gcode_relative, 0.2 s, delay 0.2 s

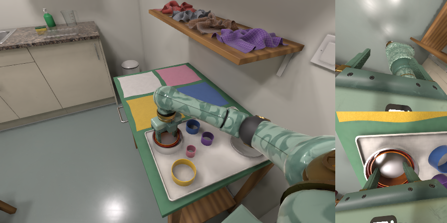R 491 -270 853, -1 0 -100, -1 -100 0, 63. L 321 218 914, 1 -1 -100, 0 -100 1, 110. Base. Head -33 42. Camera 138 -45 1377, 62 -40 -67, -54 -84 0

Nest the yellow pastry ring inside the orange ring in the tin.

T1 G91 G1 X-3.1 Y0.5 Z19.9 A0.0 B0.1 C0.0 S58.1
